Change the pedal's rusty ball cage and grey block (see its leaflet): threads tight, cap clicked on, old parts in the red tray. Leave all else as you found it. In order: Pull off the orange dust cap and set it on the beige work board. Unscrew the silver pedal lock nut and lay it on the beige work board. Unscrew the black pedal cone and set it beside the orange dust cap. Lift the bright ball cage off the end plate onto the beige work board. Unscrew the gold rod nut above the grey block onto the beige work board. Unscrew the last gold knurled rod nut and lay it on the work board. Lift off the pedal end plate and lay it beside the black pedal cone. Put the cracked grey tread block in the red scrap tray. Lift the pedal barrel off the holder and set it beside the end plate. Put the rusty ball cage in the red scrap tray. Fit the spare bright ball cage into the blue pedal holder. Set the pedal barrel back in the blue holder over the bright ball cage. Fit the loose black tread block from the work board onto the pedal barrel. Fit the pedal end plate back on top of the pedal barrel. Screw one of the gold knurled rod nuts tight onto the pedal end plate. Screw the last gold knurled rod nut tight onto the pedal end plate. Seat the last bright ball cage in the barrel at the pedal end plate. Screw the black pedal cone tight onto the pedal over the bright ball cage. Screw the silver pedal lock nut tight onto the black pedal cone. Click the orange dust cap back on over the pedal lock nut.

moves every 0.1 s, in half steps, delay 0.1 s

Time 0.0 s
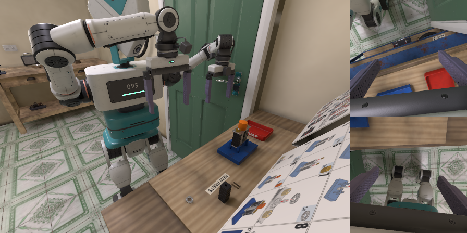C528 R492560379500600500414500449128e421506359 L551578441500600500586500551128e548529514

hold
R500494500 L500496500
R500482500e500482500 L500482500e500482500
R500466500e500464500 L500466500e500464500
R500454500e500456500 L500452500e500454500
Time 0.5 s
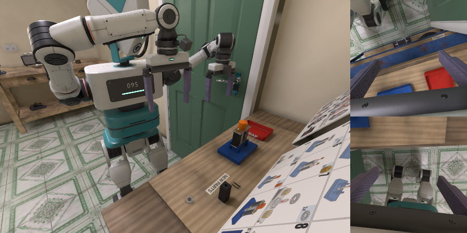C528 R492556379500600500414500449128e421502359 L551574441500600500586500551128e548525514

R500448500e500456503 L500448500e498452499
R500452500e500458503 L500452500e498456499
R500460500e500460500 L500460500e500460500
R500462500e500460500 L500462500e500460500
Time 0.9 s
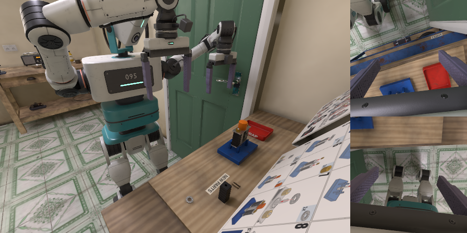C528 R492545379500600500414500449128e421493359 L551564441500600500586500551128e548515514

R500464500e498460499 L500464500e502462501
R500476500e499464494 L500476500e503470503
hold
hold
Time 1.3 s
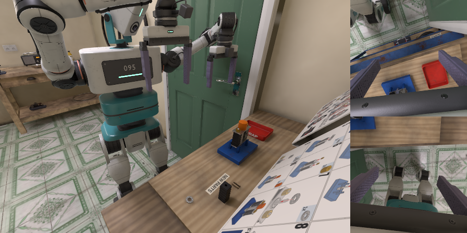C528 R492540379500600500414500449128e421486359 L551559441500600500586500551128e548509514

R500500500 L500500500
hold
hold
R475498493 L503492484500520500460e496472486
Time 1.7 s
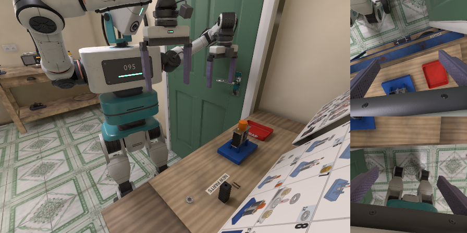C528 R492540379500600500414500449128e421486359 L551559441500600500586500551128e548509514

R447498486 L507484462500540500460e498450468
R425498478 L510486434500548500460e497426443
R415500475 L514494413500548500500e502422422
R408500474 L519500400500548500460e512440406
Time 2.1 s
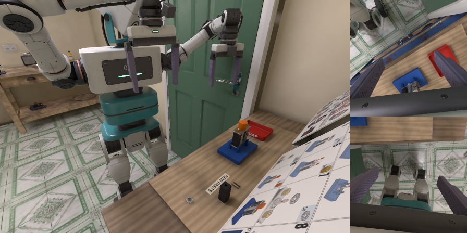C528 R478540375501600500414500449128e407485352 L554556428500600501598500520088e548494502

R401500473 L521502391497550500460e518462399
R396498472 L520500387497552500460
R396498472 L520498387497554500460
R396498472e402520487 L520500390496554499500
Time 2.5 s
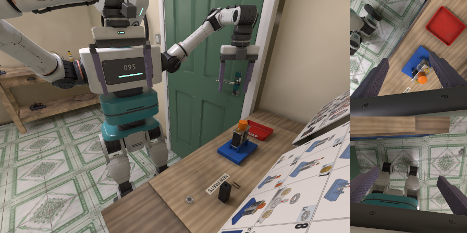C528 R455540369501600500414501449128e385488346 L558556404499600502598501480067e550487478

R399498472e401522495 L520502393497552497473e511508401
R412498475e416524499 L518514411497552497500e514522416
R431500480e436522502 L515534435497552500500
R459500490 L512550460497552500500
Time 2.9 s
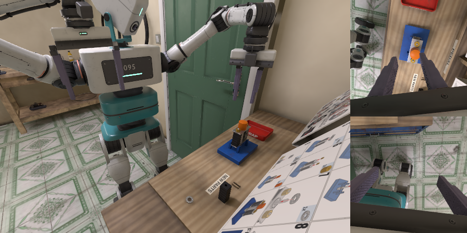C528 R436540363501600500414501449128e366494345 L561560385499600501582501443048e552490459

R484498497 L507558482498548499500
L502542494498532499500
L501516498498514499500
L500502500
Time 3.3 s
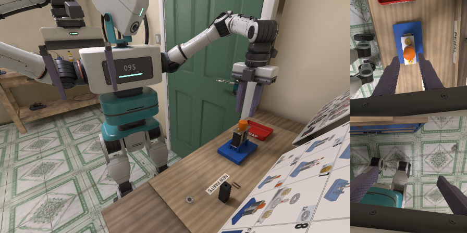C528 R434540363500600500414500449128e365494345 L562569382500600501566500425040e555494456

hold
hold
hold
L502500501
L502500504500498500500 B500500499
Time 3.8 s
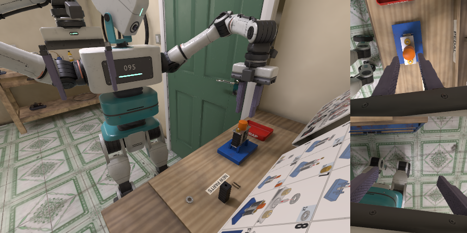C528 R434540363500600500414500449128e365494345 L562569382500600500566500425040e555494457

R498500499 L502500504 B500500496
R496500499500502500500 L502498504 B500500494
R493500499 L503498505500498500500 B500500491
R494500501500502500500 L507500511 B500500489
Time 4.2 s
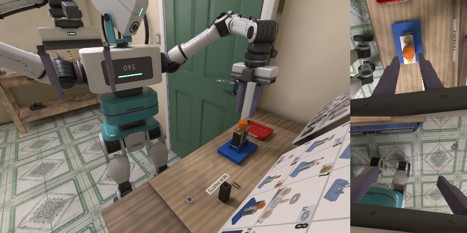C528 R432540363500600500412500452128e362494347 L561569381500600500565500424040e555494456

R494500501 L509500515500498500500 B500500487
R494500501500502500500 L509500518500496500500 B500500486
R494500501 L511500522500494500500 B500500484
R494500501500502500500 L513500526500494500500 B500500482
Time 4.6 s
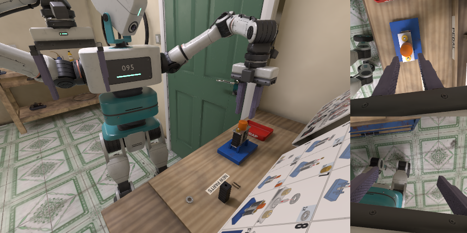C528 R427540363500600500410500457128e357495350 L560569379500600500564500423040e556494454

L514500527500494500500 B500500481
R497500500 L516500531500494500500 B500500480
R494500501500502500500 L518500532500492500500 B500500478
L518500535500492500500 B500500477
